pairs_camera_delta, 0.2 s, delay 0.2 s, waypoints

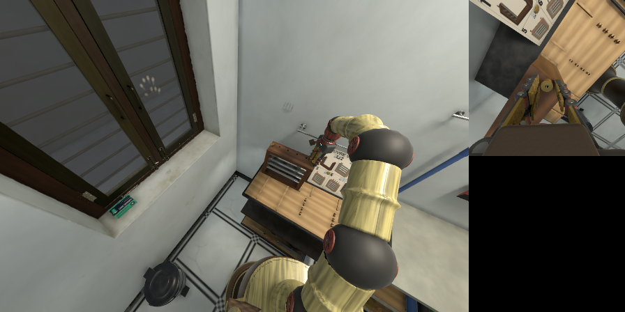R 482 31 942, 0 63 78, 7 78 -63, 31. Base. Camera 1058, 0 -64 -77

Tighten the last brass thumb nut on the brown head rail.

position x=+0 y=+1 z=+0 rotation rx=+0.1 ry=-33.3 rz=-40.9 | base forward=+0 left=+0 turn_left=+0.0
